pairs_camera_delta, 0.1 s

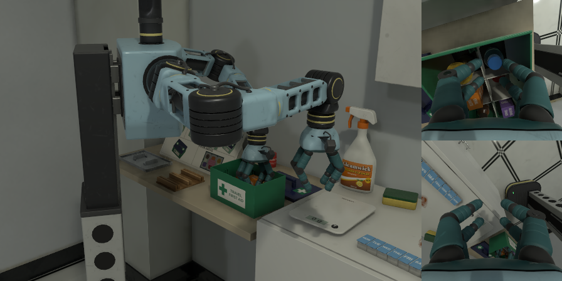R 240 95 1066, 0 95 30, -100 2 -6, 29, tips 19 -23 131, 19 23 131, -19 23 131, -19 -23 131. L 138 143 1482, -3 99 14, -89 3 -45, 31, tips 18 24 131, 19 -23 131, -19 -22 131, -19 22 131. Base. Camera 669, 0 -95 -31

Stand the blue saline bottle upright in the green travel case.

R: position x=+0 y=+0 z=+0 rotation rx=-0.1 ry=+0.0 rz=+0.0 grip=+1 index index_x=+0 index_y=+0 index_z=+0 middle middle_x=+0 middle_y=+0 middle_z=+0 ring ring_x=+0 ring_y=+0 ring_z=+0 | L: position x=+0 y=+0 z=+0 grip=-1 thumb thumb_x=+0 thumb_y=+0 thumb_z=+0 index index_x=+0 index_y=+0 index_z=+0 middle middle_x=+0 middle_y=+0 middle_z=+0 ring ring_x=+0 ring_y=+0 ring_z=+0 | base forward=+0 left=+0 turn_left=+0.0
